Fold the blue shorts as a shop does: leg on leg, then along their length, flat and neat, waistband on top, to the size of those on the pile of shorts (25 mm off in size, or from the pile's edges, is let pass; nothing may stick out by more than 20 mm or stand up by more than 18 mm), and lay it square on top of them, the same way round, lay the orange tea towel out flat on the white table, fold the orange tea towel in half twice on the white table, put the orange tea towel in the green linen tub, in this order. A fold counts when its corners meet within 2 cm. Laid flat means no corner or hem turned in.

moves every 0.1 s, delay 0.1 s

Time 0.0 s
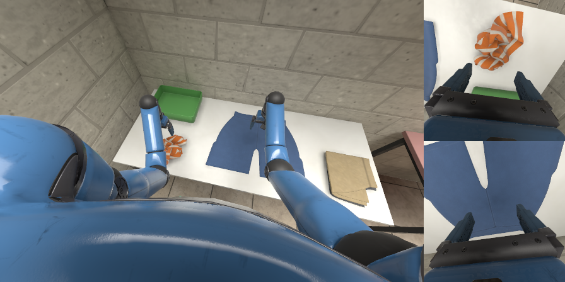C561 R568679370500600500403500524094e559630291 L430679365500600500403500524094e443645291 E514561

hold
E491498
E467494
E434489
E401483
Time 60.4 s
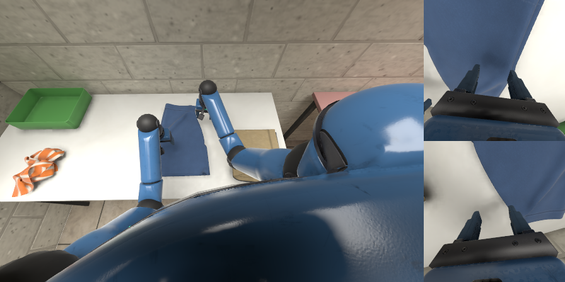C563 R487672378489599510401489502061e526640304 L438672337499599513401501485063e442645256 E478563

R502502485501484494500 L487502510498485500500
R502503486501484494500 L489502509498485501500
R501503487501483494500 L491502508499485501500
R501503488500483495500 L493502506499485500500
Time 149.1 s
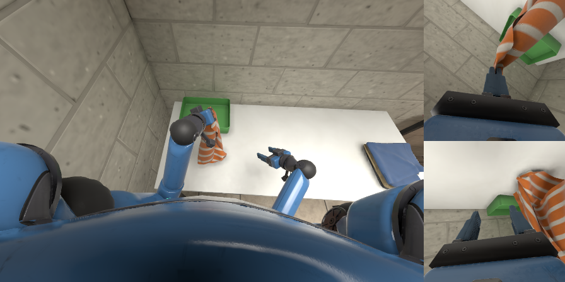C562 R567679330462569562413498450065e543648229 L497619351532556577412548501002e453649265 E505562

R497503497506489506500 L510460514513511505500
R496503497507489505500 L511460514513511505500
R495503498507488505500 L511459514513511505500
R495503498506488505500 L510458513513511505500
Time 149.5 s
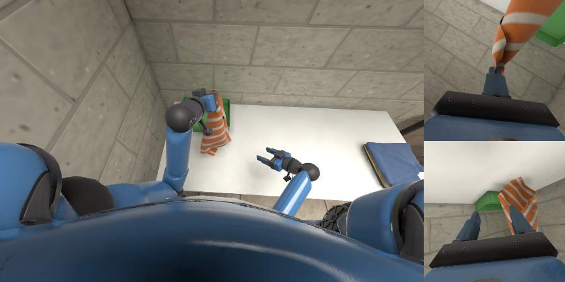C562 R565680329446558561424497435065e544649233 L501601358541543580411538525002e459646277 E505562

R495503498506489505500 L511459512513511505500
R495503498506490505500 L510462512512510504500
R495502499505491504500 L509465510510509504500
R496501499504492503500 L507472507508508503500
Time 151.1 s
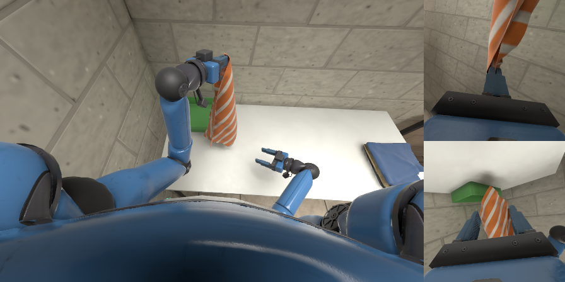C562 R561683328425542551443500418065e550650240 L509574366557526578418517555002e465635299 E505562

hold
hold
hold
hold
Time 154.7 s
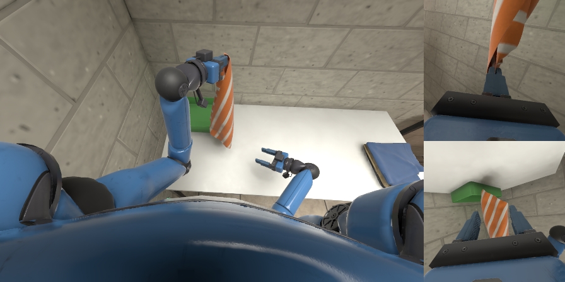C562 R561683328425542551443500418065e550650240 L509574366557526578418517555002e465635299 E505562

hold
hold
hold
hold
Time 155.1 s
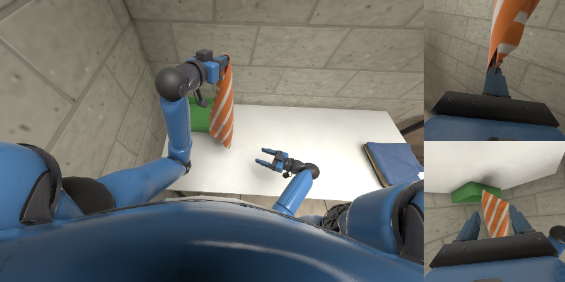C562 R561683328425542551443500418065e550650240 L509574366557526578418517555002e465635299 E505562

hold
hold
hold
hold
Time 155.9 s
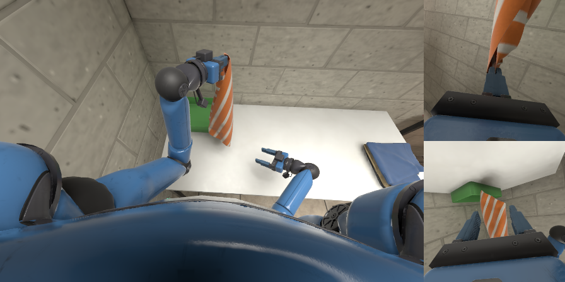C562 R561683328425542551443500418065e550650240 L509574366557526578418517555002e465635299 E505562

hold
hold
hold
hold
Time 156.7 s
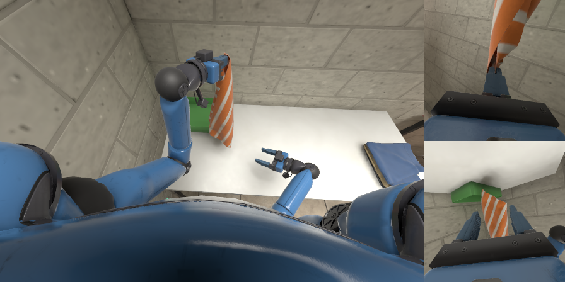C562 R561683328425542551443500418065e550650240 L509574366557526578418517555002e465635299 E505562

hold
hold
hold
hold
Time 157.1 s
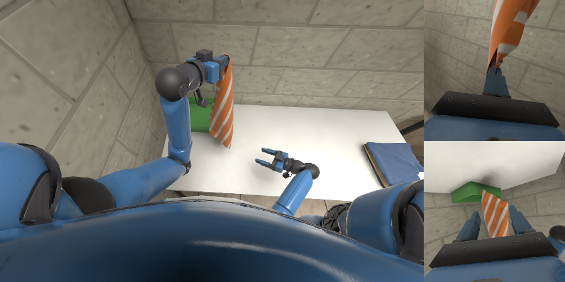C562 R561683328425542551443500418065e550650240 L509574366557526578418517555002e465635299 E505562

hold
hold
hold
hold
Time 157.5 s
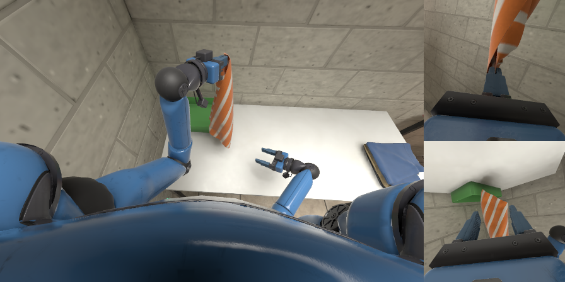C562 R561683328425542551443500418065e550650240 L509574366557526578418517555002e465635299 E505562

hold
hold
hold
hold
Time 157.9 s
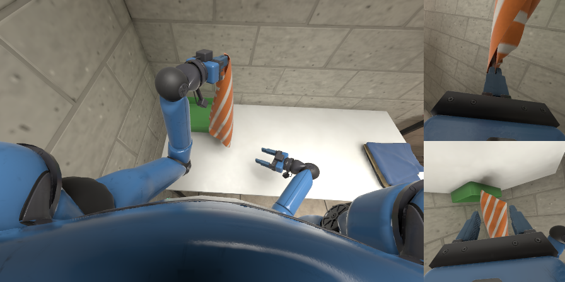C562 R561683328425542551443500418065e550650240 L509574366557526578418517555002e465635299 E505562

hold
hold
hold
hold
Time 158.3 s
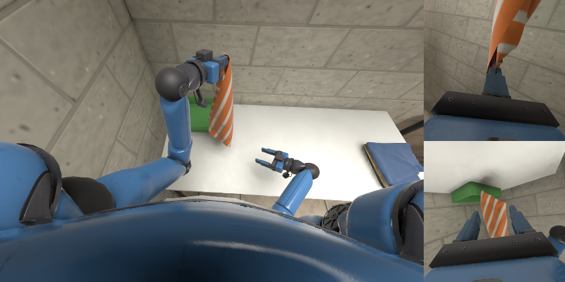C562 R561683328425542551443500418065e550650240 L509574366557526578418517555002e465635299 E505562

hold
hold
hold
hold
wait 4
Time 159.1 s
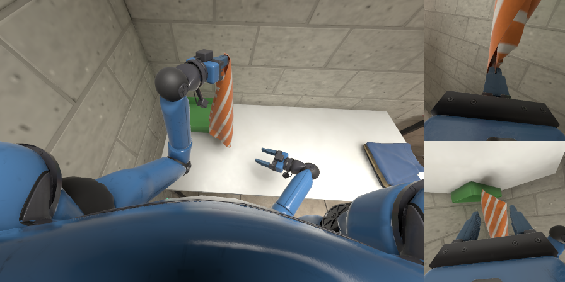C562 R561683328425542551443500418065e550650240 L509574366557526578418517555002e465635299 E505562

hold
hold
hold
hold
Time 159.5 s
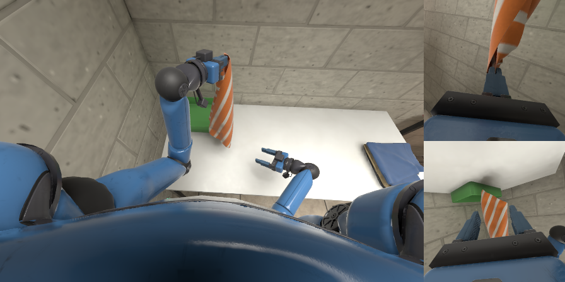C562 R561683328425542551443500418065e550650240 L509574366557526578418517555002e465635299 E505562

hold
hold
L501501500498498498500
L502502500495497495500
L502503501493496493500
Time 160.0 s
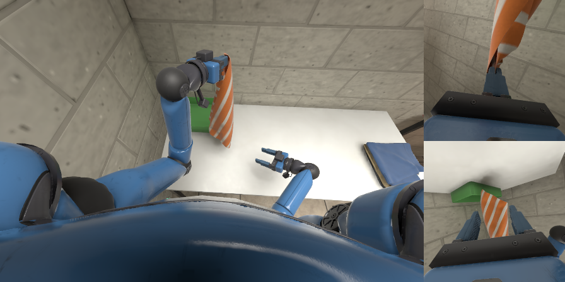C562 R561683328425542551443500418065e550650240 L509574366556527578417520553002e466635298 E505562

L503503501492494492500
L503504501491493492500
L503504501491494492500
L503504501492494491500
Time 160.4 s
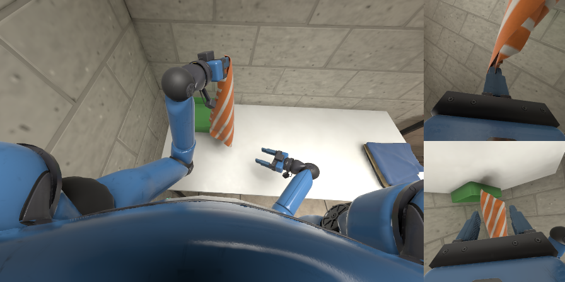C562 R561683328425542551443500418065e550650240 L510576367553530579417536542002e468634298 E505562

L503504501491494491500
L503504501491494492500
L503503501491494492500
L504504501491494491500
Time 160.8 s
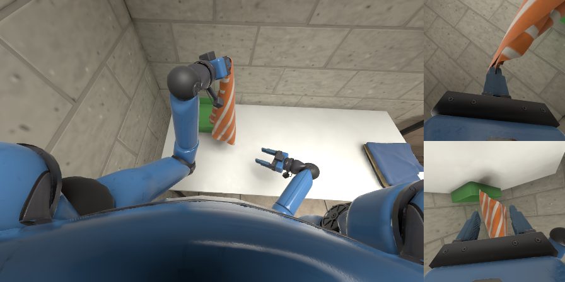C562 R561683328425542551443500418065e550650240 L512578368550534580419552528002e470634298 E505562

L504504501491493491500
L503503501491493492500
L503503501492494492500
L504504501492494491500
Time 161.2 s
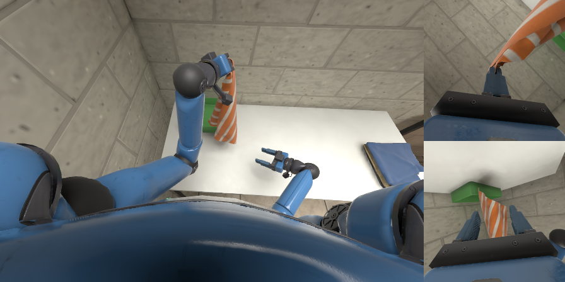C562 R561683328425542551443500418065e550650240 L513580368546539580425565512002e472632299 E505562

L503504501491494491500
L503503500491494492500
L504503500491494492500
L504503501492493491500
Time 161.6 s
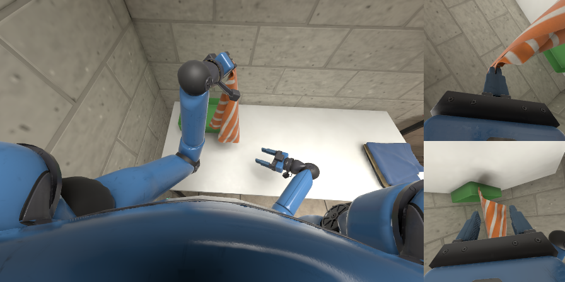C562 R561683328425542551443500418065e550650240 L515582369544544578434575495002e474631300 E505562

L504503501492493491500
L505503501493493491500
L505502501493492491500
L505502501493492491500
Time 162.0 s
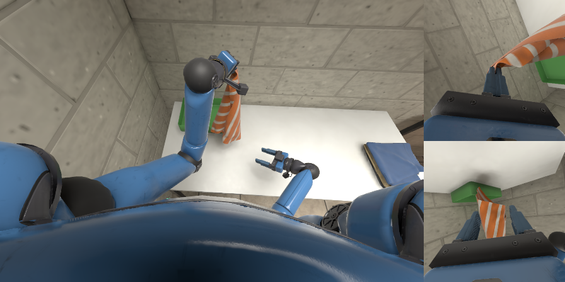C562 R561683328425542551443500418065e550650240 L517583369542547578446582479002e476630300 E505562

L505501501493493490500
L505501501493493490500
L505501501493492491500
L505502502493492491500
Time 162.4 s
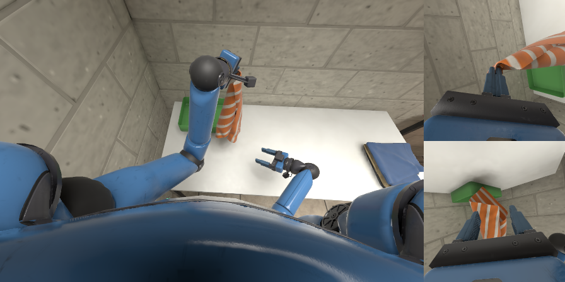C562 R561683328425542551443500418065e550650240 L519584370540550577462585465002e478629300 E505562

L506502501493493491500
L505502500493493491500
L504502501493492491500
L503503501493492491500
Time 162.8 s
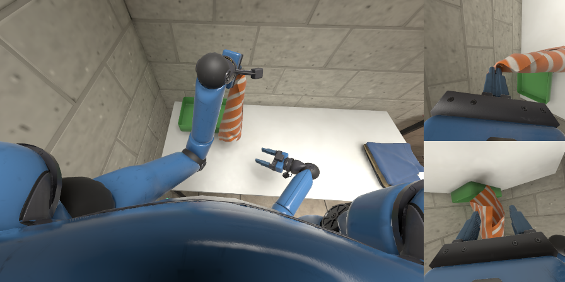C562 R561683328425542551443500418065e550650240 L521585370538553576478585451002e481627301 E505562

L503503500493493491500
L503504500493493491500
L502505500493493491500
L501507499495494493500
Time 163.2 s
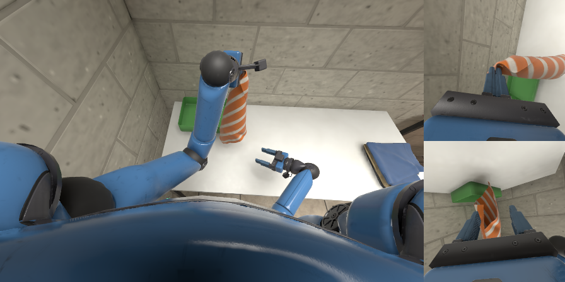C562 R561683328425542551443500418065e550650240 L523587371537556574496581441002e482627301 E505562

L500509499497496496500
L500510500
L500510500500500499500
L499507499
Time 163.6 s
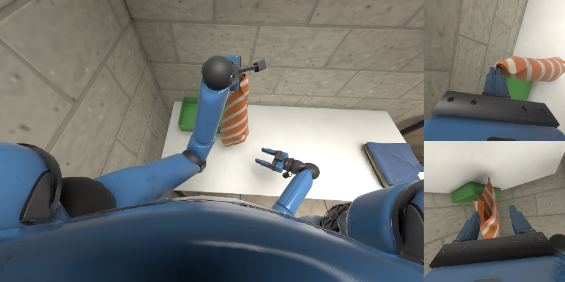C562 R561683328425542551443500418065e550650240 L523591371536557574503578438002e481628299 E505562

hold
L500499500
hold
hold
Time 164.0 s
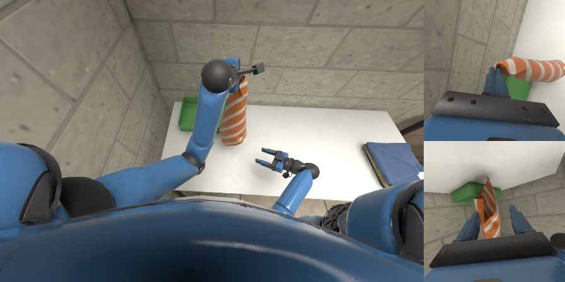C562 R561683328425542551443500418065e550650240 L523592371537557574503578438002e480630298 E505562

hold
hold
hold
hold
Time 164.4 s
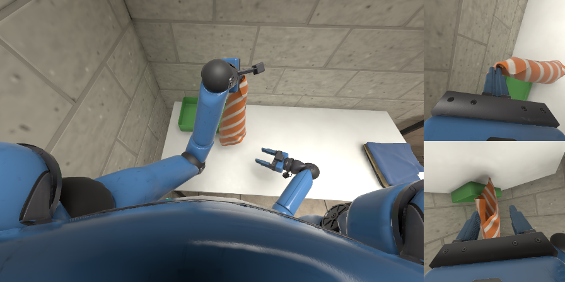C562 R561683328425542551443500418065e550650240 L523592371537557574503578438002e480630298 E505562

hold
hold
hold
hold
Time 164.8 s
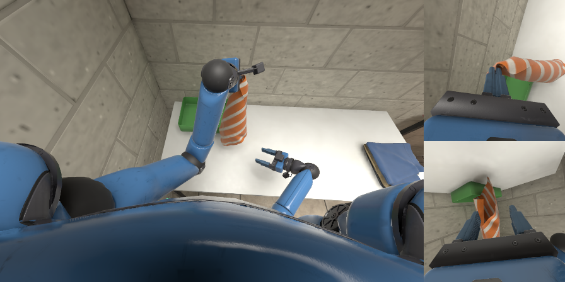C562 R561683328425542551443500418065e550650240 L523592371537557574503578438002e480630298 E505562

hold
hold
hold
hold
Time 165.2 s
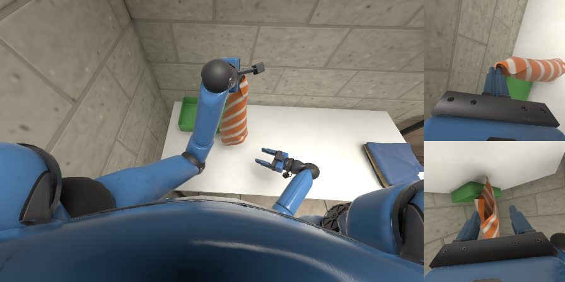C562 R561683328425542551443500418065e550650240 L523592371537557574503578438002e480630298 E505562

hold
hold
hold
hold
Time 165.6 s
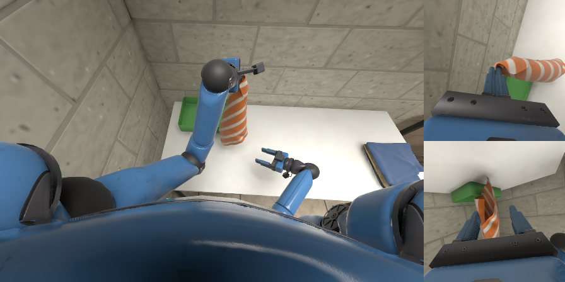C562 R561683328425542551443500418065e550650240 L523592371537557574503578438002e480630298 E505562

hold
hold
hold
hold
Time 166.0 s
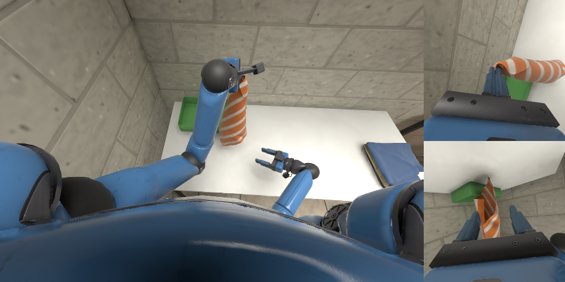C562 R561683328425542551443500418065e550650240 L523592371537557574503578438002e480630298 E505562

hold
hold
hold
hold
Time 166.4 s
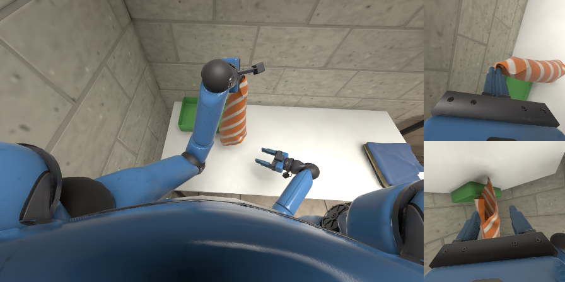C562 R561683328425542551443500418065e550650240 L523592371537557574503578438002e480630298 E505562

hold
hold
hold
hold
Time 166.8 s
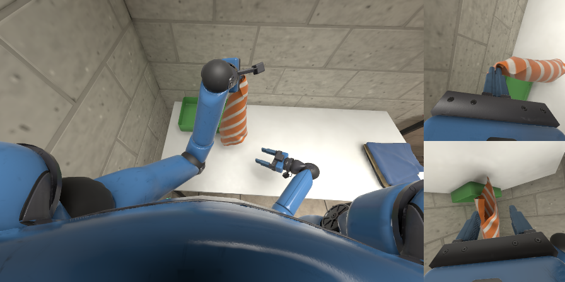C562 R561683328425542551443500418065e550650240 L523592371537557574503578438002e480630298 E505562

hold
hold
R500501508
R501502517500499500495
R501503525501499501500
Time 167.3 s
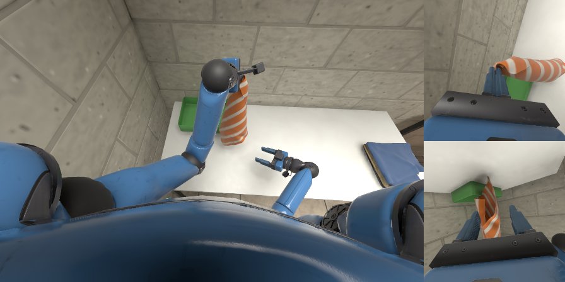C562 R561683331425542551444500417065e551650241 L523592371537557574503578438002e480630299 E505562

R502503530501499502492
R502503531
R503503531501499501497
R502503529
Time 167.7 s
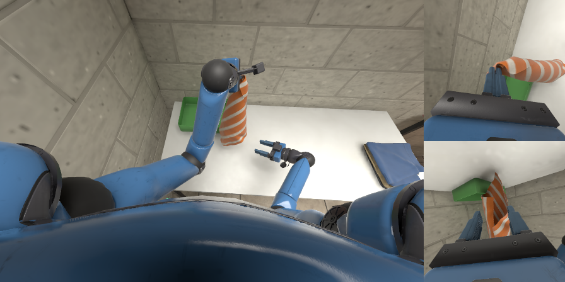C562 R562684344423540550445500416053e558650250 L523592371537557574503578438002e479630298 E505562

R501503525501499501500
R501502520
R502501514
R501501507
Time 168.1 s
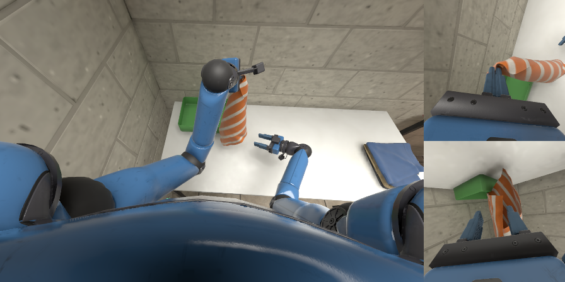C562 R563686354422538549447500415054e564648260 L523592371537557574503578438002e480630298 E505562

R500500502500500500497
R500499500500500500497
hold
hold
